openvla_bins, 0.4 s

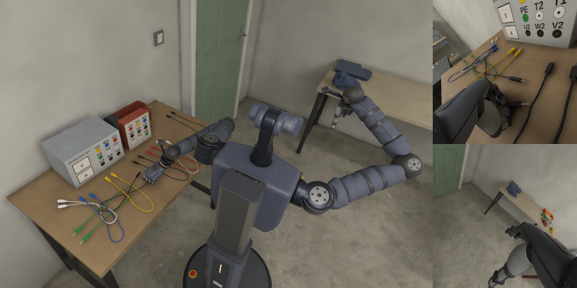R 541 -109 1215, -7 73 68, 49 -57 66, 96, tips 15 -12 123, 21 106 124, 4 106 125, -13 107 122, -28 104 102. L -338 182 1405, -18 59 79, 83 -34 45, 1, tips 17 -34 107, 18 -56 108, 6 -44 74, -10 -40 66, -21 -39 60. Base. Camera 1107, 7 -73 -68

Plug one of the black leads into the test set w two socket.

128 128 128 128 128 128 255 128 128 128 128 128 128 128 128 128 128 128 128 128 128 128 128 124 124 128 128 128 1 129 124 125 129 132 126 128 128 126 128 128 126 129 128 126 128 128 128
